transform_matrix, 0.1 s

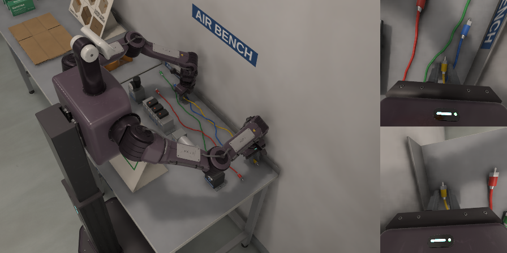R 607 -319 17, 13 -18 -97, -99 4 -14, 23. L 579 205 17, -3 18 -98, 98 20 0, 21. Base. Camera -245 -933 1513, 38 50 -78, 80 -60 1
right matrix: -0.060 -0.989 0.133 0.607 -0.983 0.035 -0.180 -0.319 0.173 -0.141 -0.975 0.017; gripper: 0.023
left matrix: -0.198 0.980 -0.035 0.579 0.964 0.201 0.175 0.205 0.179 0.001 -0.984 0.017; gripper: 0.021
base: 0.000 0.000 0.000

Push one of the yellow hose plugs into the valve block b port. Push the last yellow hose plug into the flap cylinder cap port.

right matrix: -0.055 -0.990 0.133 0.607 -0.983 0.031 -0.179 -0.319 0.173 -0.141 -0.975 0.018
left matrix: -0.195 0.980 -0.030 0.580 0.964 0.197 0.176 0.203 0.178 0.005 -0.984 0.017
